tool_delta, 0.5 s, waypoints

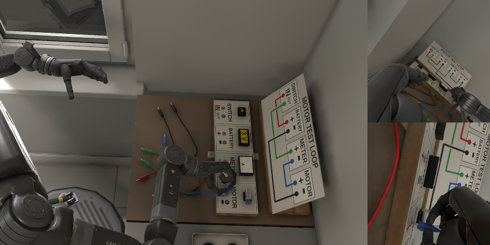R 212 1150 431, 58 50 -65, 78 -8 63, 1, tips 17 34 107, 18 55 110, 7 45 63, -10 43 56, -22 42 51. L -242 1012 711, 59 15 -79, -80 6 -59, 96, tips 15 12 123, 21 -106 124, 4 -106 125, -13 -107 122, -28 -104 102. Base. Camera 1202, 5 86 50, 100 -6 0

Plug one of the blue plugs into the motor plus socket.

R510494503500500500499t504524485i506477481m500499501r500500500l501499501 L500500500499499500500 B500500500
